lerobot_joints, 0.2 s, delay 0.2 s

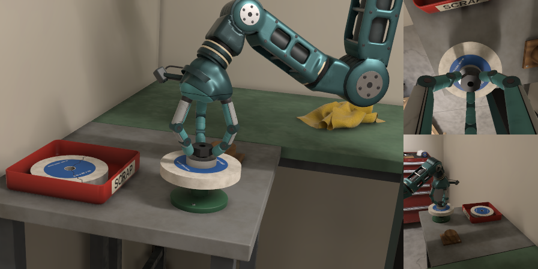R joints -12 -4 126 16 -85 158, 381 97 110, 0 0 -100, -78 -62 0, 40, tips 0 -29 151, 24 14 151, -24 14 151. Torso joints 791. Base. Camera 365 1029 434, 2 -95 -31, -100 -4 6
{"j1.pos": -12.3, "j2.pos": -4.0, "j3.pos": 125.9, "j4.pos": 16.4, "j5.pos": -85.2, "j6.pos": 158.0, "grip.pos": 27, "thumb_x.pos": 0.0, "thumb_y.pos": -29.1, "thumb_z.pos": 151.3, "index_x.pos": 23.8, "index_y.pos": 13.7, "index_z.pos": 151.5, "middle_x.pos": -24.4, "middle_y.pos": 14.1, "middle_z.pos": 151.3, "t1.pos": 790.9, "forward.pos": 0.0, "left.pos": 0.0, "turn_left.pos": 0.0}

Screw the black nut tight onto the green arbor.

{"j1.pos": -6.2, "j2.pos": 1.3, "j3.pos": 120.0, "j4.pos": 37.5, "j5.pos": -101.5, "j6.pos": 125.5, "grip.pos": 29, "thumb_x.pos": 0.0, "thumb_y.pos": -29.7, "thumb_z.pos": 152.4, "index_x.pos": 24.2, "index_y.pos": 13.6, "index_z.pos": 152.6, "middle_x.pos": -25.2, "middle_y.pos": 15.2, "middle_z.pos": 152.5, "t1.pos": 790.9, "forward.pos": -0.1, "left.pos": 0.0, "turn_left.pos": 0.0}
